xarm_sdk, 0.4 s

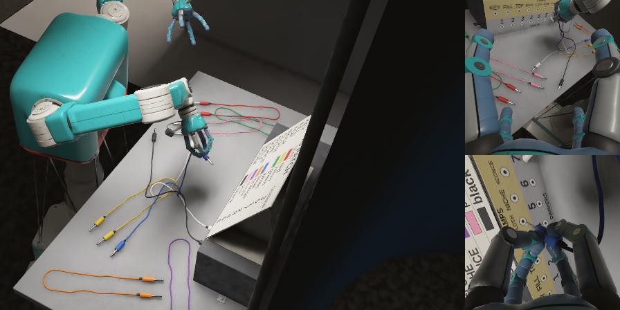R 458 -83 178, 55 -47 -69, 10 85 -51, 9, tips 0 -6 119, 16 0 123, 0 16 123, -5 0 118. L 292 350 298, 42 -82 -39, -23 -51 83, 126, tips 0 73 123, 73 0 123, 0 -73 123, -73 0 123. Base. Camera 590 -1265 1513, -2 67 -74, 98 18 13
right.set_servo_cartesian([457.9, -83.3, 178.4, -143.4, 30.9, -165.6])
right.set_gripper_position(58)
right.move_thumb(0.0, -6.0, 119.0)
right.move_index(16.1, 0.0, 123.2)
right.move_middle(0.0, 16.1, 122.8)
right.move_ring(-5.2, 0.0, 117.7)
left.set_servo_cartesian([292.1, 349.7, 298.0, 115.3, -24.0, 16.3])
left.set_gripper_position(850)
left.move_thumb(0.0, 72.7, 123.1)
left.move_index(72.8, 0.0, 123.1)
left.move_middle(0.0, -72.8, 123.1)
left.move_ring(-72.8, 0.0, 123.1)
base.move(0.0, 0.0, 0.0)

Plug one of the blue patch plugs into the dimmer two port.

right.set_servo_cartesian([503.2, -14.0, 141.6, -143.6, 31.3, -147.4])
right.set_gripper_position(0)
right.move_thumb(0.0, 2.6, 113.3)
right.move_index(-9.9, 0.0, 107.3)
right.move_middle(0.0, -7.9, 108.0)
right.move_ring(7.9, 0.0, 108.6)
left.set_servo_cartesian([292.1, 349.8, 297.7, 115.3, -24.0, 16.3])
